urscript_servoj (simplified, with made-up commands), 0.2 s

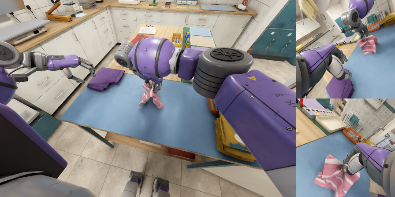R joints 101 -11 -97 63 69 -115 150, 476 64 115, 1 -1 -100, 21 -98 1, 0, tips 15 33 125, 21 47 125, 3 46 125, -13 47 121. L joints 0 62 33 111 101 -67 -39, 405 364 193, 23 -21 -95, -71 64 -31, 40, tips 15 -19 124, 21 -74 125, 4 -74 125, -13 -75 122. Torso joints 496. Base. Camera 121 16 501, 58 13 -80, 21 -98 0
right: servoj([1.7541, -0.1983, -1.6975, 1.0997, 1.2020, -2.0092, 2.6212])
right: rq_move(255)
right: set_thumb([0.015, 0.033, 0.125])
right: set_index([0.021, 0.047, 0.125])
right: set_middle([0.003, 0.046, 0.125])
right: set_ring([-0.013, 0.047, 0.121])
left: servoj([-0.0021, 1.0772, 0.5766, 1.9299, 1.7675, -1.1608, -0.6744])
left: rq_move(148)
left: set_thumb([0.015, -0.019, 0.124])
left: set_index([0.021, -0.074, 0.125])
left: set_middle([0.004, -0.074, 0.125])
left: set_ring([-0.013, -0.075, 0.122])
set_torso([0.496])
set_base([0.000, 0.000, 0.0000])

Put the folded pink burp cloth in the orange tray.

right: servoj([1.8175, -0.1776, -1.7103, 1.1179, 1.2728, -2.0099, 2.6177])
right: set_thumb([0.018, 0.060, 0.113])
right: set_index([0.019, 0.032, 0.118])
right: set_middle([0.005, 0.039, 0.121])
left: servoj([-0.0024, 1.0771, 0.5750, 1.9290, 1.7668, -1.1602, -0.6752])
